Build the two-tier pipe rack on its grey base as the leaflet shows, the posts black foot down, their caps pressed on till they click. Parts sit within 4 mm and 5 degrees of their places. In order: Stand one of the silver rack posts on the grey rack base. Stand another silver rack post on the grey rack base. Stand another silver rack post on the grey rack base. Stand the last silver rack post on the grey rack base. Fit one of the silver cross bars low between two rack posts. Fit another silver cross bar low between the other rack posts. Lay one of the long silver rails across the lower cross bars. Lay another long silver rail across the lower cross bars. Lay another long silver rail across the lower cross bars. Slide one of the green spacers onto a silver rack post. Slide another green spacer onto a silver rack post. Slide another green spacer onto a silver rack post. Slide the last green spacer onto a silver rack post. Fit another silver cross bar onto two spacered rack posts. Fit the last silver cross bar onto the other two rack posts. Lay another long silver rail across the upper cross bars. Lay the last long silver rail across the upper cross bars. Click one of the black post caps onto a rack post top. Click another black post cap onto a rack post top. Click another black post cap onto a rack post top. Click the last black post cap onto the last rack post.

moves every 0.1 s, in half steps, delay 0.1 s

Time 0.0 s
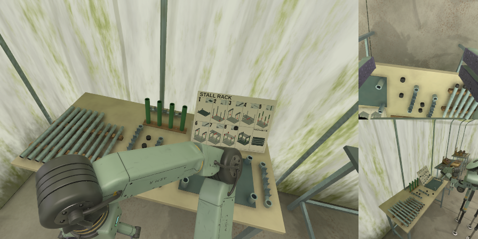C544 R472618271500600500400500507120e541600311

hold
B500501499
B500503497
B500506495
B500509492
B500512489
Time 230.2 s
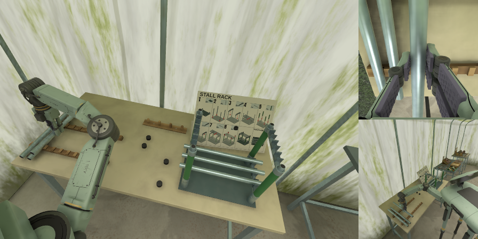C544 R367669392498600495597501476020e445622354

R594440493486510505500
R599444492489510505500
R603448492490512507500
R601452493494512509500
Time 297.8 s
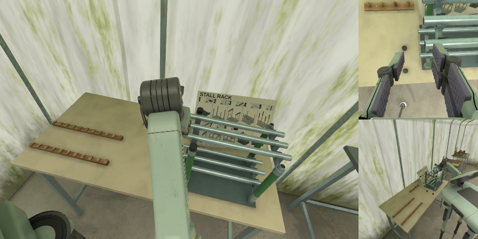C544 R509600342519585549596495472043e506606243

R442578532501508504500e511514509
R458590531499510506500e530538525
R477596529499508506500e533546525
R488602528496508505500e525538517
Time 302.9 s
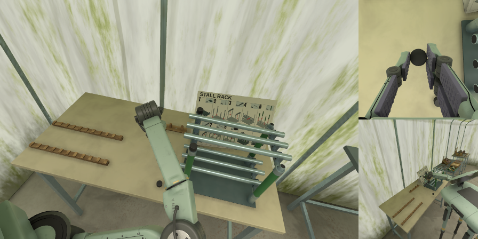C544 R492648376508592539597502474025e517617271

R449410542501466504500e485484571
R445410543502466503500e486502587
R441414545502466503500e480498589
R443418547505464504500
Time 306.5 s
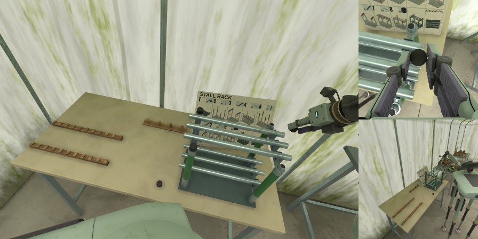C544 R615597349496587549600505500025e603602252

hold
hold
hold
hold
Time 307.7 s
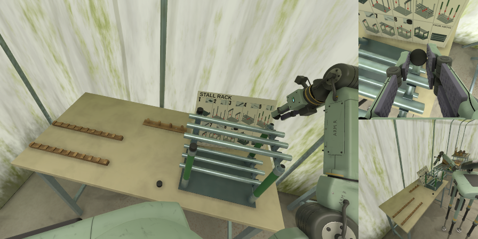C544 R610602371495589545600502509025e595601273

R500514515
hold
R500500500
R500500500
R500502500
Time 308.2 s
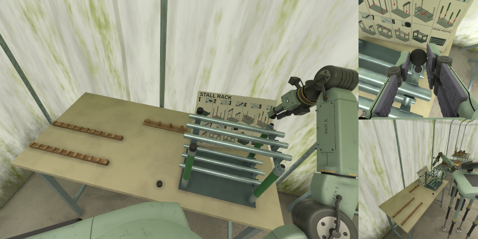C544 R610605374496589545600500510025e595603275

R501506492
R502508481
R503512475
R501514474
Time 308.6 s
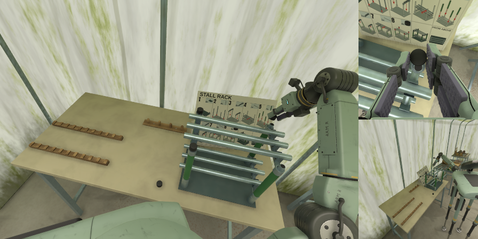C544 R610606372496589545600500510025e596604273

R501516483
R501518492
R501518498
R500516500
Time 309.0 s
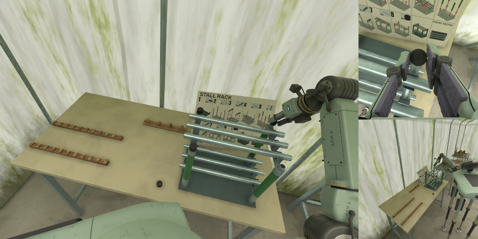C544 R610609368496589545600500510025e600606267

R500516500
R502516501
R504516502
R504516502
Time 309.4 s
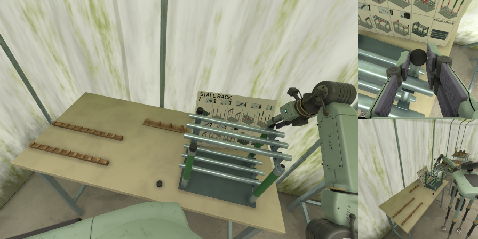C544 R610613368496589545600500510025e602608266

R503518503
R505520504
hold
hold
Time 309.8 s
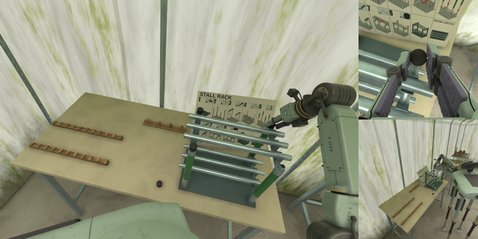C544 R611613368496589546600500510025e602608266

hold
R501512503
R502506501497500501512
hold
R500506500
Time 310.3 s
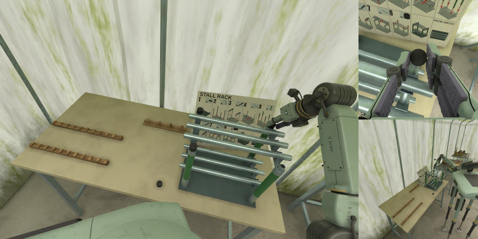C544 R611613368495589546600500510026e602608266

hold
hold
hold
R500496500
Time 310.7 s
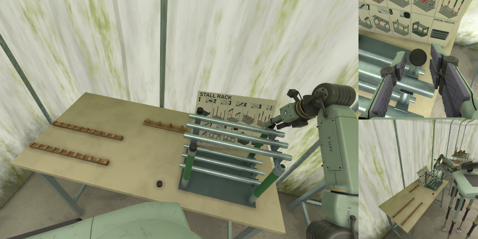C544 R611614368495589545600500510037e602608266

R500482500
R500466500503500499506
R498448499
R495438498
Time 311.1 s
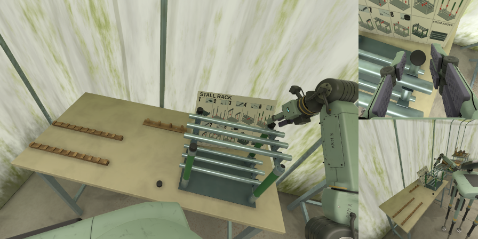C544 R611609368496589546599500510040e601606267

R467446485502494501500
R439458470503488503500
R420466458503484503500
R409468453504482506500
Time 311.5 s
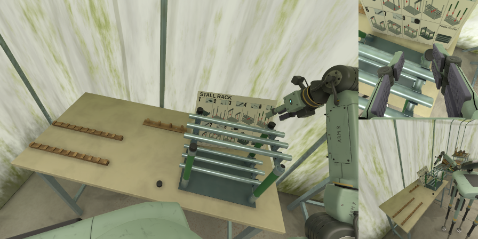C544 R602598364492588547599501516043e597601267

R406474451504480506500
R407480449505480509500e516510470
R403486448504478511500
R404490450504478511500
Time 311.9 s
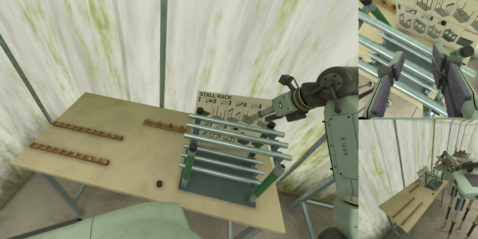C544 R582593353481585548596504529043e600601258

R401494453506480511500
R398496454506480511500
R397498456506480511500
R397500460504482511500
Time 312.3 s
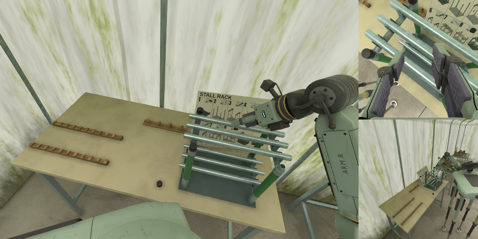C544 R561591343469582549590509543043e603604254

R394502463504484511500e508516510
R396504468504486511500e508526536
R392508471503488508500e502520540
R392514476503490508500e495508535
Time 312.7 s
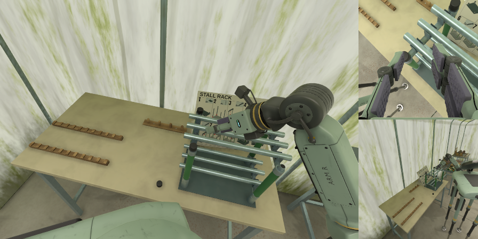C544 R539592336458578547584513553043e605607256

R395520479502492505500e492510547
R397530484501494503500e489506550
R403546491498496499500e484508554
R408558494497500497500e482508555
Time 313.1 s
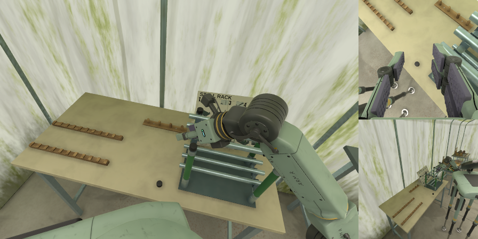C544 R517597332455576546581514557043e603608265

R422572498497502497500e483510547
R438584501496504494500e487518549
R452594505496506494500e489522543
R464600508495508491500e492512527
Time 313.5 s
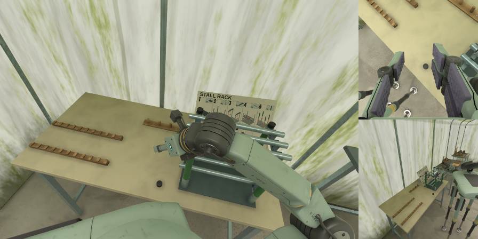C544 R501613331459579545583512555043e599610276

R477604507495508491500e497508512
R486606507493508490500e497522525
R492606507493508490500e497538536
R496606509496508489500e496530529
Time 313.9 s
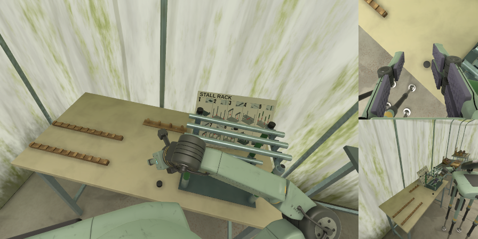C544 R496636333467583544587508549043e598614281

R503606508496508489500e500520515
R506604507495508491500
R509604509495508491500
R512600508495506491500
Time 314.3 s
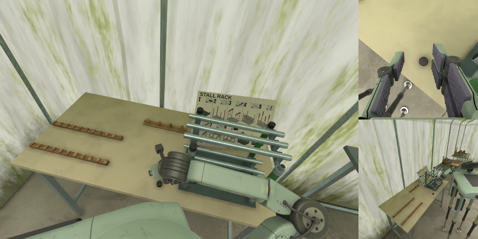C544 R496659335476587543590503544043e597619286

R511574505497506492500
R507548503498504495500
R504522502
hold
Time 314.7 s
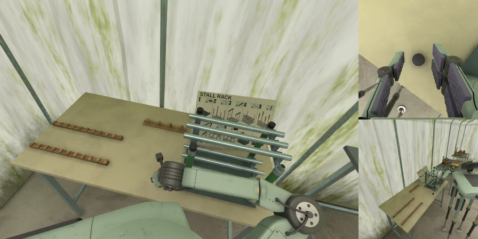C544 R498673336482589542591500540043e597621288

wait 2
R500500500
R500502500
R499510497
R500520496
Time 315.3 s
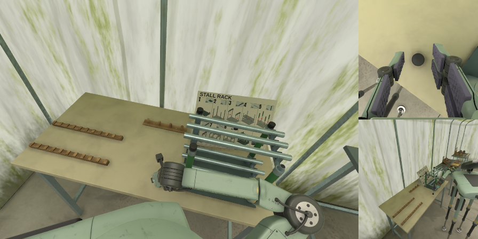C544 R498673336482589542591500540043e597621288

R499530497
R501534498
R501534498e501520507
R501532498
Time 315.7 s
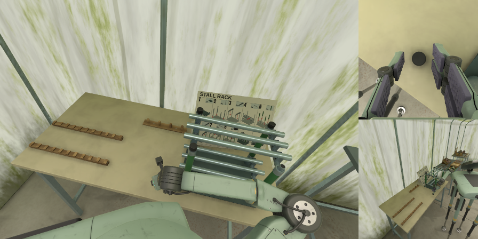C544 R498679336482589542591500540043e597623289

R500530500
R500522500
R498512499
hold
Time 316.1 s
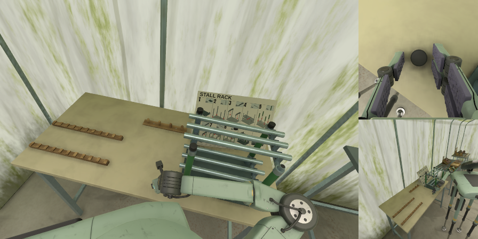C544 R498685336482589542591500540043e597627290

hold
R502500501498500499500
hold
R500500500
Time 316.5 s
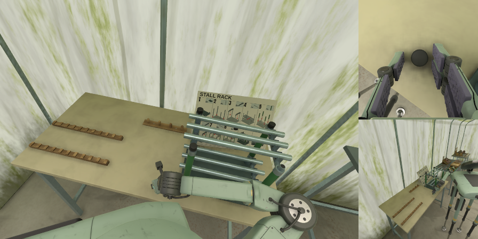C544 R498686336482589541591500540043e597627290

hold
hold
R500500500500500500460
R500500500500500500460
R500500500500500500460
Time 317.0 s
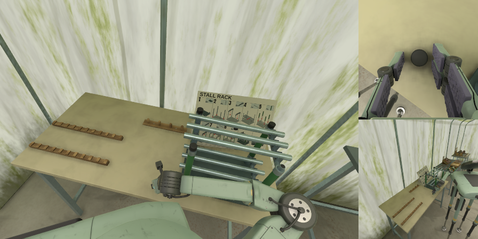C544 R498686336482589541591500540042e597627290

R500500500500500500461
hold
hold
hold
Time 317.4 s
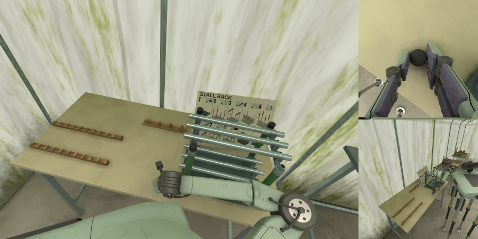C544 R498686336482589541591500540026e597627290

hold
hold
hold
R500484500
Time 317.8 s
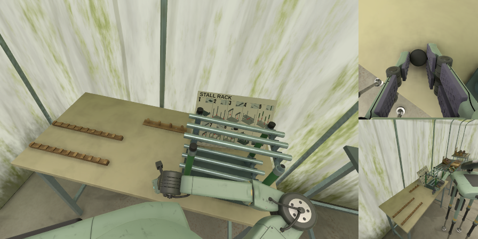C544 R498686336482589541591500540025e597627290

R500466500
R502442495
R506424487497500501500
R514412469492498503500
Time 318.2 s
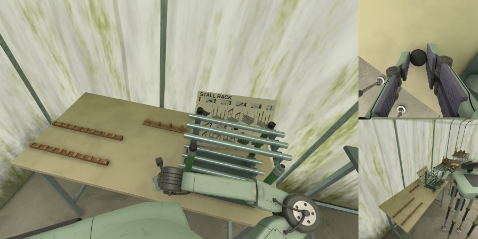C544 R498676335482589541591500540025e597624289

R525412454487498505500
R536412448487496505500e527500455
R545412450488496503500e529506456
R553414456488496503500
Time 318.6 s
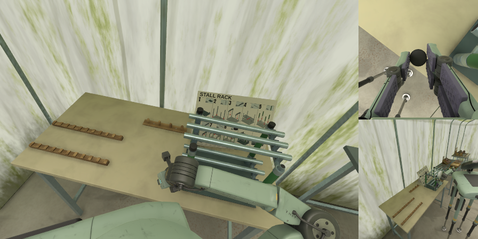C544 R504657325478591534590506542025e602620280

R560414459488496501500
R566420466491496500500
R572422471493498501500
R581424477495498502500e518512460
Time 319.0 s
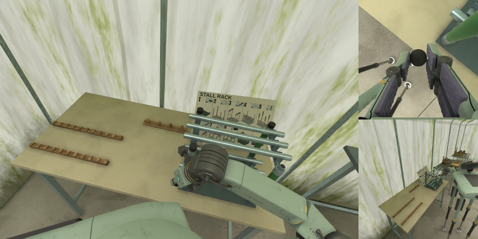C544 R517639317476593527589510544025e607621270

R586428484496498500500e515496447
R587432491e511480437
R589432498e505468430
R592436504501502498500e501470435
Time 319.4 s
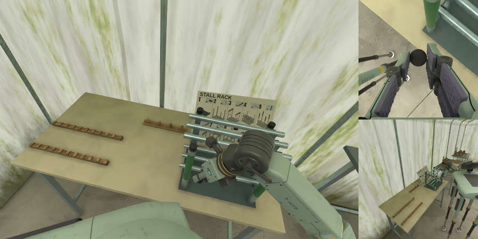C544 R535624314474593525589512545025e610621258

R596440510503504497500e499476449
R597444518504506495500e494470449
R598450522506510496500e492472459
R599456525506512496500
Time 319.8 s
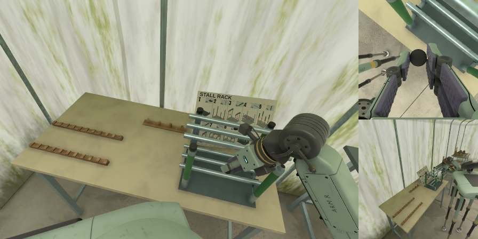C544 R556611317477593527590510542025e610615246

R603460529509516495500
R605472530510520493500
R608482529510524492500
R608496523511528494500
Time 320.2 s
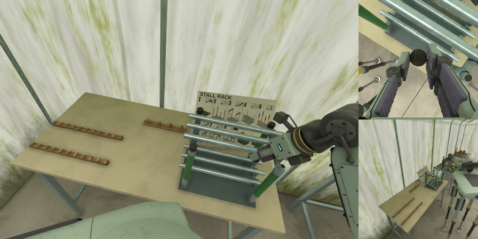C544 R578603322483592536595505532025e609612242

R603506516511530494500
R583512507509526495500
R554510502506520496500
R526508501
